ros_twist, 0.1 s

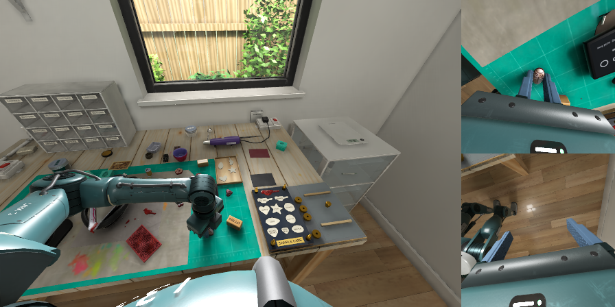R 267 -460 213, -2 0 -100, 31 -95 -1, 110. L 346 135 12, -1 1 -100, 93 -37 -1, 21. Base. Head 11 40. Camera 113 16 549, 75 15 -64, 19 -98 0

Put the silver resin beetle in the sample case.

right_twist: {linear: {x: 0.000, y: 0.000, z: 0.000}, angular: {x: 0.00, y: 0.00, z: 0.00}}
right_gripper: {position: 0.110}
left_twist: {linear: {x: 0.002, y: -0.003, z: 0.121}, angular: {x: 0.00, y: 0.00, z: 0.00}}
left_gripper: {position: 0.015}
cmd_vel: {linear: {x: 0.000, y: 0.000}, angular: {z: 0.00}}
head: {pan: 0.00, tilt: 0.00}
